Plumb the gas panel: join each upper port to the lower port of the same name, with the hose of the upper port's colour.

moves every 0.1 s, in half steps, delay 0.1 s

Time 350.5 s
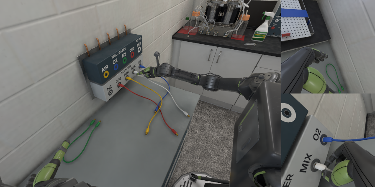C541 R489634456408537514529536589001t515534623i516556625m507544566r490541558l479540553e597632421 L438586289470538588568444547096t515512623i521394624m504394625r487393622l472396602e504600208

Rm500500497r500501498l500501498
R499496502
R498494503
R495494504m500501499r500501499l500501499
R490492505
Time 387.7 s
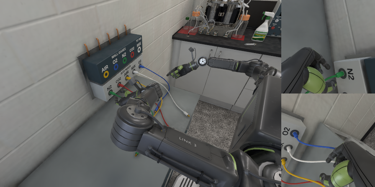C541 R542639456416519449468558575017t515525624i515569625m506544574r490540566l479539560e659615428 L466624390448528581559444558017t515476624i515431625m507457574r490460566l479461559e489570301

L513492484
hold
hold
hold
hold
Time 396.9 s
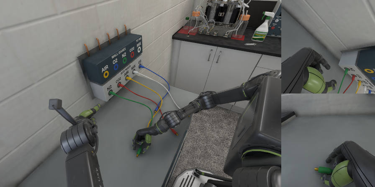C541 R488668338466571438413500548016t513525624i515569626m506544574r490540566l479539559e588648400 L448601346529527592579439493017t515476624i515431625m507457574r490460566l479461559e493575234

R503488499
R501478498t501500500
R501470498
R502468501
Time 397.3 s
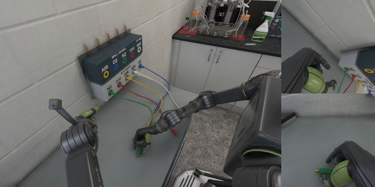C541 R488664338466571438413500549017t514524625i515569626m506544574r490540566l479539559e587647401 L448601346529527592579439493017t515476624i515431625m507457574r490460566l479461559e493575234

R502474501
R502482501
hold
hold
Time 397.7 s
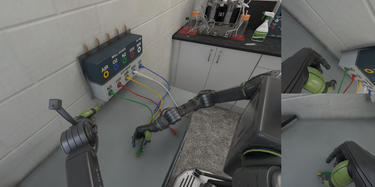C541 R488661338466571438413500549017t515524625i515569626m506544574r490540566l479539559e586646401 L448601346529527592579439493017t515476624i515431625m507457574r490460566l479461559e493575234

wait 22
R504496500
R506496506
R510494514
R515490521
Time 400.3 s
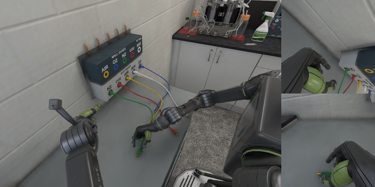C541 R488661339466571438413500549017t515524625i515569626m506544574r490540566l479539559e586646402 L448601346529527592579439493017t515476624i515431625m507457574r490460566l479461559e493575234

R517488525
R514490523
R512492515
R507496507
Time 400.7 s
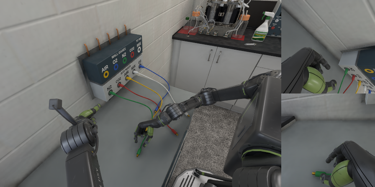C541 R491659343466571438413500549017t515524625i515569626m506544574r490540566l479539559e590645405 L448601346529527592579439493017t515476624i515431625m507457574r490460566l479461559e493575234

hold
hold
hold
hold
R498506492500496500500e492494502
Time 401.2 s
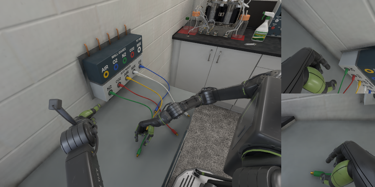C541 R492659344466571438413500549017t515524625i515569626m506544574r490540566l479539559e590645406 L448601346529527592579439493017t515476624i515431625m507457574r490460566l479461559e493575234

R495516482500490500500
R490526475500486500500
R490530472499484502500
R493528481501490503500
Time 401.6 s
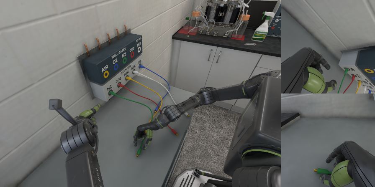C541 R490664339472570435408500540017t515524625i515569626m506544574r490540566l479539559e588644405 L448601346529527592579439493017t515476624i515431625m507457574r490460566l479461559e493575234

R498524492502496501500
R502520497
R503512499
hold
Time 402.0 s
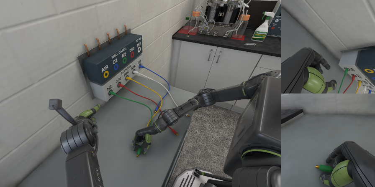C541 R489668338473571435408499538017t515525625i515569626m506544574r490540566l479539559e588645404 L448601346529527592579439493017t515476624i515431625m507457574r490460566l479461559e493575234

hold
hold
R502506501t499505500i500495500
hold
